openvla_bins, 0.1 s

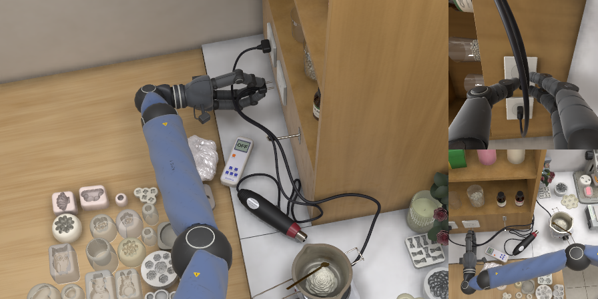R 78 -156 1854, 99 -14 10, -2 48 88, 12, tips 0 -17 176, 15 17 178, -15 18 178. Camera 1677, -6 -49 -87

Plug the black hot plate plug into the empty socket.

128 128 128 128 128 128 0 128 128 128 128 128 128 128 128 128
